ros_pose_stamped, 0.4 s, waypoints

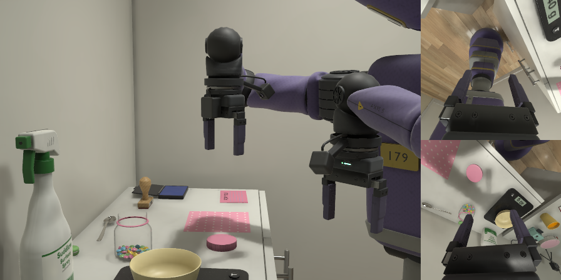R 253 -277 220, 0 0 -100, 0 100 0, 68. L 226 -27 143, 0 0 -100, 0 -100 0, 68. Camera 795 326 352, -64 -76 -15, -76 65 0
right_pose: {position: {x: 0.2533, y: -0.2773, z: 0.2203}, orientation: {x: 0.001, y: -1.000, z: 0.000, w: 0.001}}
right_gripper: {position: 0.0680}
left_pose: {position: {x: 0.2257, y: -0.0272, z: 0.1425}, orientation: {x: -1.000, y: 0.000, z: 0.001, w: 0.001}}
left_gripper: {position: 0.0680}

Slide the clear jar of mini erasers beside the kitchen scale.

right_pose: {position: {x: 0.3105, y: -0.3423, z: 0.1750}, orientation: {x: 0.226, y: -0.974, z: -0.001, w: 0.001}}
left_pose: {position: {x: 0.2253, y: -0.0268, z: 0.1420}, orientation: {x: -1.000, y: 0.000, z: 0.000, w: 0.001}}
